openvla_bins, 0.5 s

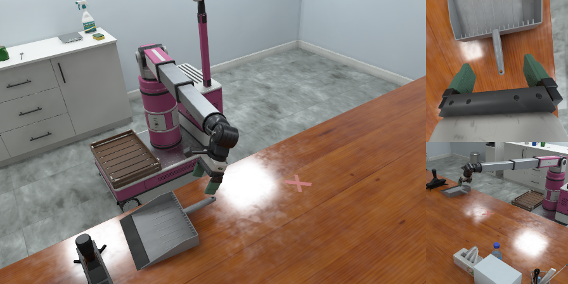R -31 137 1213, -39 86 34, -44 -49 75, 94. Camera 1703, -6 -82 -57

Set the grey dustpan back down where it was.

done
